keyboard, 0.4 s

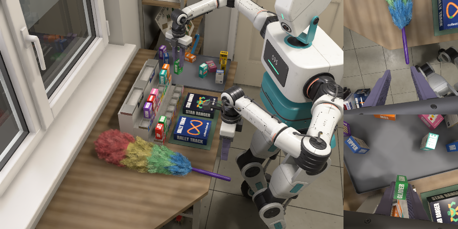R 26 1126 1618, 0 100 0, 79 1 -61, 27. L 191 1058 960, 0 100 0, 25 0 97, 50. Base. Camera 1255, 0 67 74, 100 1 0

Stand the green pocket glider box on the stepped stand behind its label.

R> r18 x2
